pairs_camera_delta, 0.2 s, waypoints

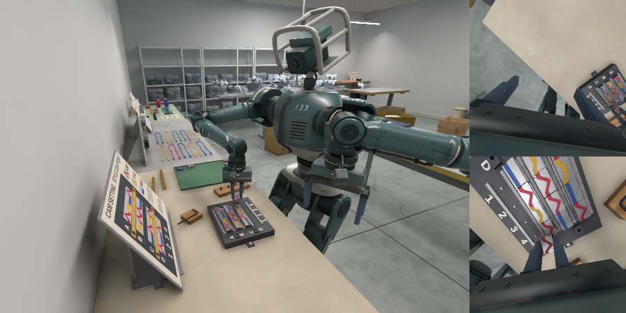R 9 159 936, 1 92 38, -100 3 -6, 21. L 238 132 574, 0 93 38, -82 -22 53, 110. Base. Camera 574, 0 -92 -38

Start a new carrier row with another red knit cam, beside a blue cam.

R: position x=+33 y=+21 z=-54 rotation rx=-0.3 ry=-8.6 rz=-3.3 grip=-9 | L: position x=+0 y=+0 z=+0 rotation rx=+0.1 ry=+0.0 rz=+0.1 | base forward=+0 left=+0 turn_left=+0.0
